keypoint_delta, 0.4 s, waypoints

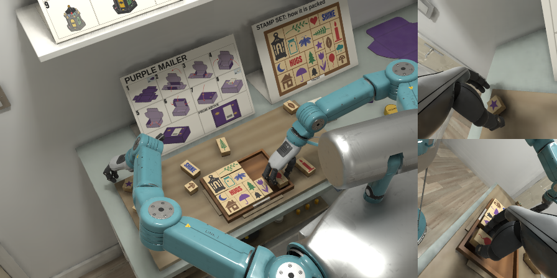R 164 1118 797, 1 100 0, -87 1 -49, 27, tips 15 26 124, 21 67 125, 4 68 125. L -309 1118 807, 0 100 -1, 97 0 -25, 69, tips 15 -5 125, 21 -88 126, 4 -89 125. Base. Camera 1182, -4 76 65, 100 5 0

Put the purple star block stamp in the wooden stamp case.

R502513497488501493513500508t501511498i500494499m500497499 L501502499476501508526501495t500486500i500511500m500512500 B500500500
